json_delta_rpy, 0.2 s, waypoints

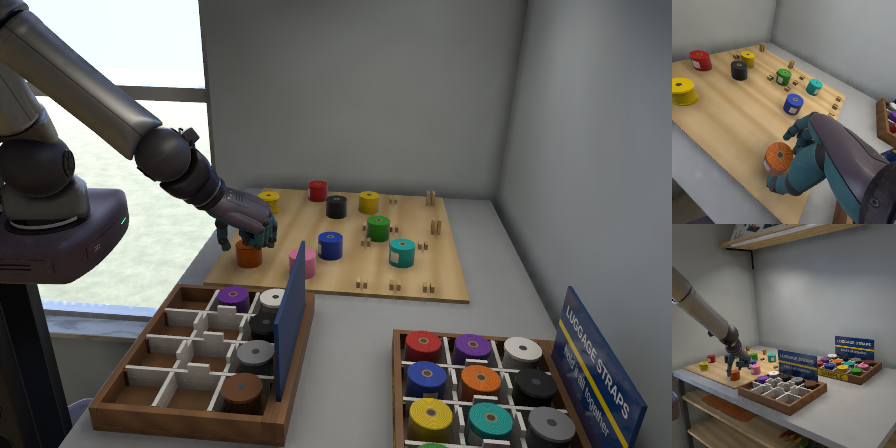R 430 -43 49, -6 34 -94, 98 18 0, 41, tips 15 8 125, 15 85 126, 7 44 74, -10 40 66, -21 39 59. Base. Camera 576 -857 455, 1 91 -41, 100 0 2

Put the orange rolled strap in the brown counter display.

{"arm": {"position": {"x": -0.2, "y": -0.1, "z": -1.3}, "rotation": {"roll": 0.0, "pitch": -0.2, "yaw": 0.1}, "grip": 0.42, "thumb": {"thumb_x": 0.0, "thumb_y": 0.1, "thumb_z": 0.0}, "index": {"index_x": 0.0, "index_y": 0.2, "index_z": 0.0}, "middle": {"middle_x": 0.0, "middle_y": 0.0, "middle_z": 0.1}, "ring": {"ring_x": 0.2, "ring_y": -0.7, "ring_z": 0.1}, "little": {"little_x": 0.3, "little_y": 0.0, "little_z": 0.0}}}
